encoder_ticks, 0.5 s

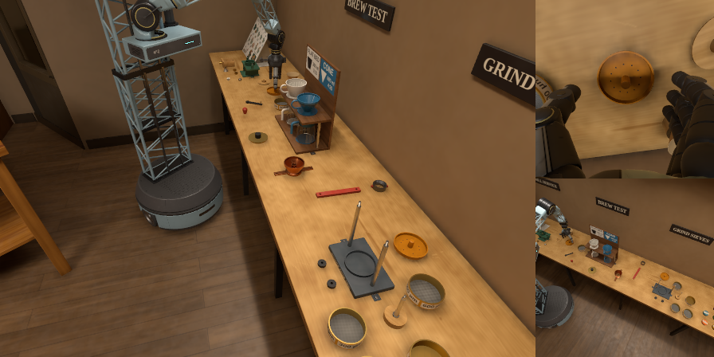R joints -51 64 21 90 -36 33 -40, 354 651 884, -1 0 -100, -66 75 0, 134, tips 0 -80 176, 30 77 178, 0 77 178, -30 77 178. Torso joints 709. Base. Camera 1692 -919 1738, -52 58 -63, 75 67 0
1467,2777,2285,3073,1644,2421,1592,134,0,-80,176,30,77,178,0,77,178,-30,77,178,709,0,0,2048

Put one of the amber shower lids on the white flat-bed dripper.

1451,2838,2264,3037,1631,2389,1599,118,0,-70,176,30,69,178,0,69,178,-30,69,178,709,0,0,2048
